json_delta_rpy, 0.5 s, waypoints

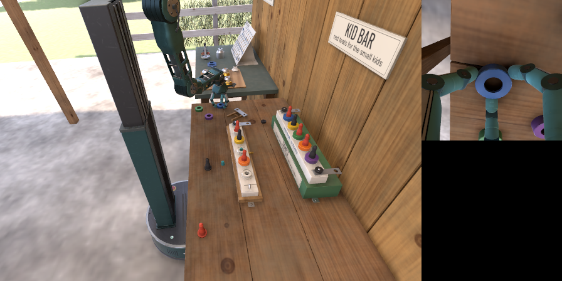R 320 322 16, 0 0 -100, -38 -92 0, 47, tips 0 -30 153, 30 17 153, -27 15 153. Base. Camera 155 -908 747, 5 77 -64, 99 -11 -5

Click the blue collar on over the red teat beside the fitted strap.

{"arm": {"position": {"x": 0.5, "y": -6.4, "z": 46.3}, "rotation": {"roll": 0.0, "pitch": 0.0, "yaw": -0.7}, "grip": 0.18, "thumb": {"thumb_x": 0.0, "thumb_y": 41.9, "thumb_z": -27.3}, "index": {"index_x": -48.4, "index_y": -27.5, "index_z": -39.0}, "middle": {"middle_x": 48.1, "middle_y": -27.7, "middle_z": -41.8}}}
